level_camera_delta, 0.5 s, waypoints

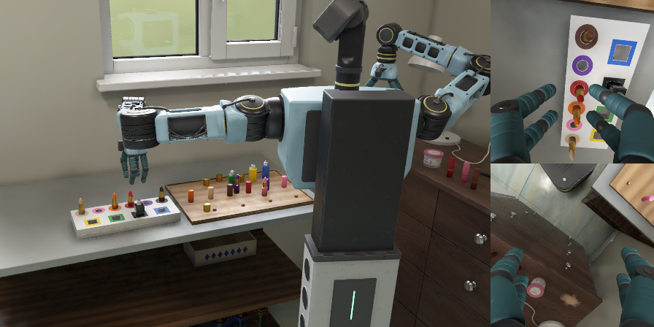R 459 431 1686, 0 100 0, -88 0 48, 112, tips 19 -66 131, 19 66 131, -19 66 131, -19 -66 131. L -327 649 1526, -3 100 -1, 50 0 -87, 37, tips 19 27 131, 19 -27 131, -19 -26 130, -19 26 130. Base. Camera 1552, 1 36 93, 100 -3 0

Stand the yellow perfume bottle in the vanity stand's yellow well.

R500500500500500500500r500500500 L669498622496524507501t500500500i500500500m500498501r500502501 B500500500
